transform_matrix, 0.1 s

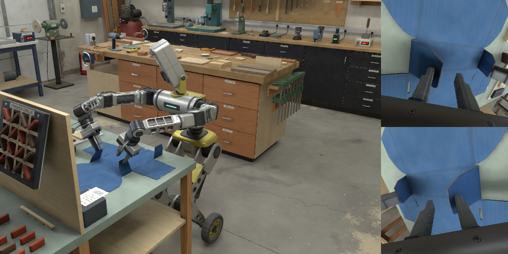R 585 -76 879, -1 54 -84, 2 -84 -54, 36. L 583 85 877, 1 -54 -84, 1 -84 54, 36. Base. Camera 1608 1257 1650, -74 -56 -37, -60 80 1
right matrix: 1.000 0.019 -0.010 0.585 0.022 -0.838 0.545 -0.076 0.002 -0.545 -0.839 0.879; gripper: 0.036
left matrix: 1.000 0.013 0.009 0.583 0.016 -0.842 -0.539 0.085 0.001 0.539 -0.842 0.877; gripper: 0.036
base: 0.000 0.000 0.000

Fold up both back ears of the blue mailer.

right matrix: 1.000 0.023 -0.006 0.585 0.022 -0.824 0.567 -0.060 0.008 -0.567 -0.824 0.856; gripper: 0.028
left matrix: 1.000 0.013 0.010 0.583 0.016 -0.828 -0.561 0.069 0.001 0.561 -0.828 0.853; gripper: 0.028
